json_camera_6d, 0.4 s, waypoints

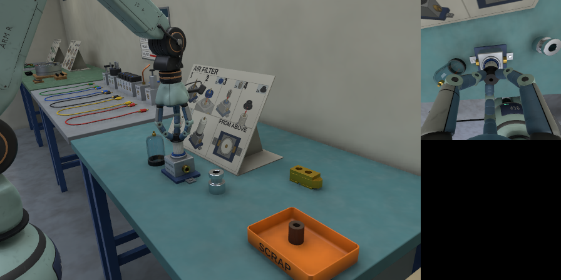R -96 -17 949, 6 93 36, -5 36 -93, 19, tips 0 -17 146, 17 7 146, -15 6 145. Base. Camera 439, -6 -93 -35
{"arm": {"position": [-0.096, -0.017, 0.949], "rotation": [0.997, -0.035, -0.063, -0.047, 0.359, -0.932], "gripper": 0.019, "thumb": [0.000, -0.017, 0.146], "index": [0.017, 0.007, 0.146], "middle": [-0.015, 0.006, 0.145]}, "base": [0.000, 0.000, 0.000]}

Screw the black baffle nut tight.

{"arm": {"position": [-0.096, -0.017, 0.949], "rotation": [0.967, 0.038, -0.252, -0.248, 0.359, -0.900], "gripper": 0.004, "thumb": [0.000, 0.008, 0.131], "index": [-0.013, -0.010, 0.124], "middle": [0.014, -0.010, 0.124]}, "base": [0.000, 0.000, 0.000]}
